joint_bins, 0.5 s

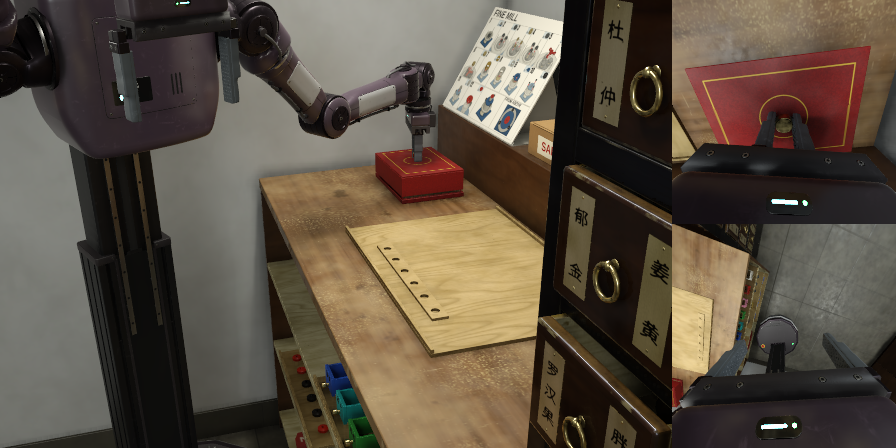R joints 148 9 -137 77 -77 62 140, 523 -125 1341, 0 0 -100, 0 -100 0, 110. L joints -10 39 103 57 10 -96 125, -44 785 947, 0 0 -100, -82 57 1, 23. Torso joints 851. Base. Camera 1257 -474 1521, -73 56 -39, 61 79 -4

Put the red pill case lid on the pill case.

128 127 128 128 128 128 128 255 128 129 128 123 128 132 128 101 128 128 128 128
